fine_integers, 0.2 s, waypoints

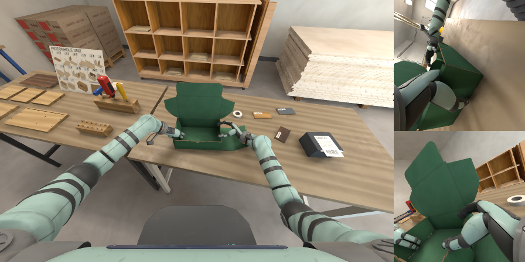R 522 -118 76, 5 96 -27, 99 -2 10, 59, tips 15 4 105, 18 75 105, 7 76 105. L 514 110 17, 33 -4 -94, 4 100 -3, 15, tips 12 -29 104, 17 -56 104, 3 -56 104. Base. Head 0 49. Camera 89 0 609, 62 0 -78, 0 -100 0
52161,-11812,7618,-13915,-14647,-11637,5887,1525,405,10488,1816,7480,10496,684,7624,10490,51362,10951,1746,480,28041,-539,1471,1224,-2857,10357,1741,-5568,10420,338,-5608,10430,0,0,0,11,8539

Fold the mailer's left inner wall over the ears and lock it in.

52156,-11812,6937,-13917,-14647,-11571,5756,1271,434,10439,1798,7446,10590,367,7553,10505,51389,11019,677,633,27926,-648,0,1341,-3421,10211,1736,-5538,10393,341,-5644,10433,-10,10,2,16,8540
